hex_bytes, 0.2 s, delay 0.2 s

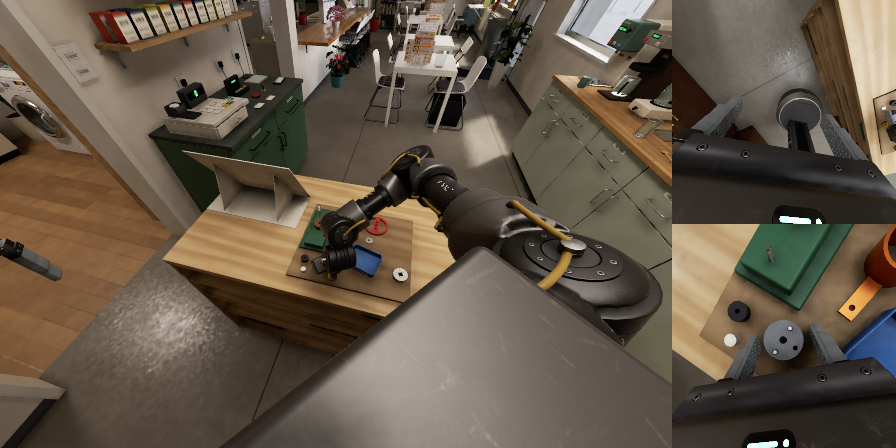R -40 681 406, -24 87 44, 88 0 47, 68. L -542 351 154, 0 100 0, 82 0 57, 110. Head -35 49. Camera 712, 0 76 65, 100 0 0

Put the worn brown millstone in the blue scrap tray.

8DE8186F9800800800613800800800800800800000800800
